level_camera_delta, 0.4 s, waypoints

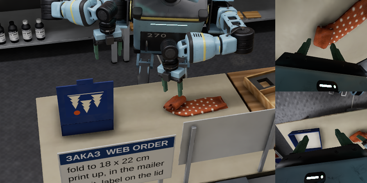R -102 1082 1546, 1 100 -1, 95 0 30, 90. L 183 1210 1459, 14 99 -10, 78 -17 -60, 65. Base. Camera 1293, 2 64 77, 100 -2 0

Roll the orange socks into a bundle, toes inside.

R500500500501500500500 L500556500500499500501 B500500500
